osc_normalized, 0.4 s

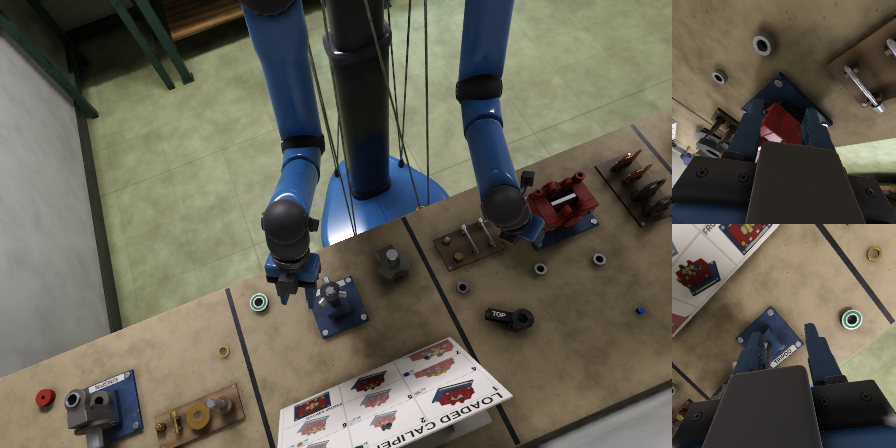R 482 -375 197, 30 -18 -94, -52 -85 0, 45. L 515 147 104, 7 45 -89, -84 -46 -30, 45. Base. Camera 757 -296 1071, -41 5 -91, 36 93 -11

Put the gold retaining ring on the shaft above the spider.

[-0.010, -0.519, -0.265, -0.004, -0.014, -0.013, 0.03, 0.000, 0.000, 0.000, 0.000, 0.000, 0.000, 0.05, 0.000, 0.000, 0.000]
